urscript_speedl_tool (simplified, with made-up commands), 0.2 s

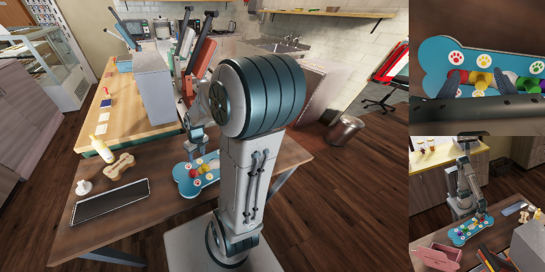R -36 541 418, 0 100 0, 75 0 66, 62. Base. Camera 639, 0 69 72, 100 0 0

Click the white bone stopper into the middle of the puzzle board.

speedl(in_tool([0.119, -0.203, -0.002, 0.03, 0.02, -0.61]), a=5)
rq_move(111)
set_base([0.000, 0.000, 0.00])
